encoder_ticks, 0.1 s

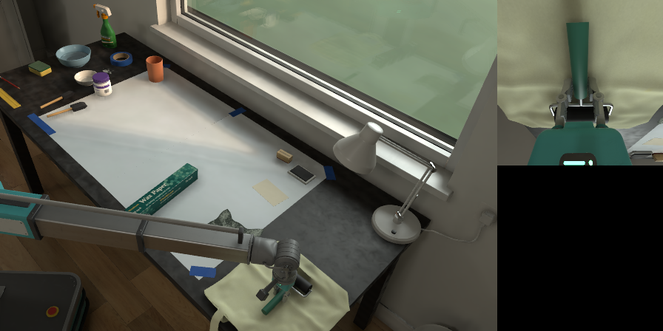R joints 9 280 270 0 -90 -57, 1068 -159 19, 0 0 -100, -75 66 0, 21. Torso joints 465. Camera 921 -892 1196, 3 74 -67, 100 0 4
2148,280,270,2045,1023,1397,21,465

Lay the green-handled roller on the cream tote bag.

2148,281,271,2045,1022,1397,59,464
